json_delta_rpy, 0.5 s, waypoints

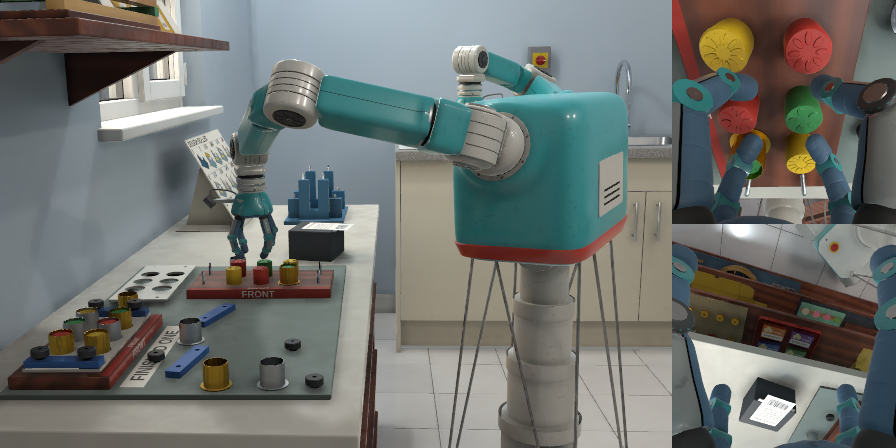R 280 -265 257, 0 0 -100, 0 100 0, 126, tips 0 -73 123, 72 0 123, 0 72 123, -72 0 123. L 524 296 88, 0 -1 -100, 96 -27 0, 51, tips 0 32 123, 32 0 123, 0 -32 123, -32 0 123. Base. Camera -459 1517 457, 53 -83 -20, -85 -53 -2

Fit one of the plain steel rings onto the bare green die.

{"right": {"position": {"x": 0.7, "y": -0.3, "z": -0.3}}, "left": {"position": {"x": 102.5, "y": -69.2, "z": -8.5}, "index": {"index_x": 0.6, "index_y": 0.0, "index_z": 0.0}, "middle": {"middle_x": 0.0, "middle_y": 0.2, "middle_z": 0.3}, "ring": {"ring_x": 0.2, "ring_y": 0.0, "ring_z": 0.3}}, "base": {"forward": -0.1, "left": 0.0, "turn_left": 0.0}}
